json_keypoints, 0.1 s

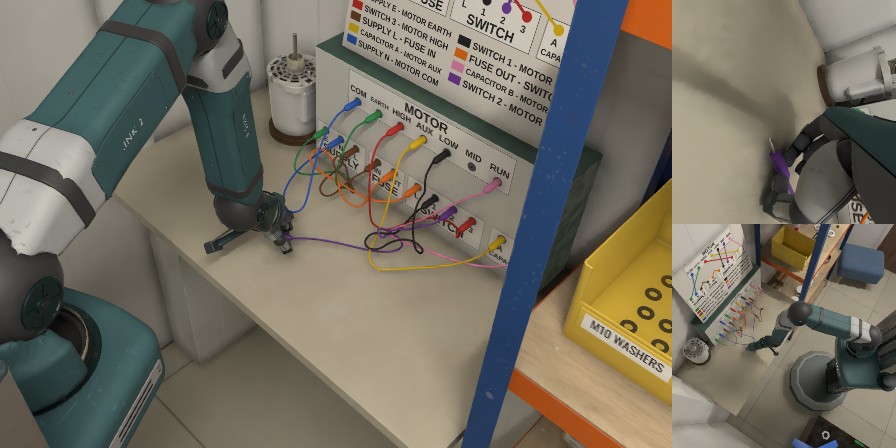R 595 -72 798, 16 -38 -91, 93 37 1, 3, tips 17 34 106, 18 60 107, 6 43 74. Base. Camera -256 -394 1717, 69 19 -70, 28 -96 1
{"arm": {"points": [576.7, -26.5, 907.9, 584.7, -76.2, 798.3, 606.0, -67.8, 798.5], "thumb": [17.0, 33.6, 106.2], "index": [18.4, 59.7, 107.3], "middle": [6.1, 43.2, 73.8]}, "base": [0.0, 0.0, 0.000]}

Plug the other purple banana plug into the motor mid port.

{"arm": {"points": [575.4, -27.2, 905.4, 582.4, -77.0, 795.8, 604.2, -68.5, 795.9], "thumb": [17.0, 30.5, 106.2], "index": [18.4, 55.7, 108.2], "middle": [6.1, 43.9, 74.6]}, "base": [-0.1, 0.0, -0.001]}
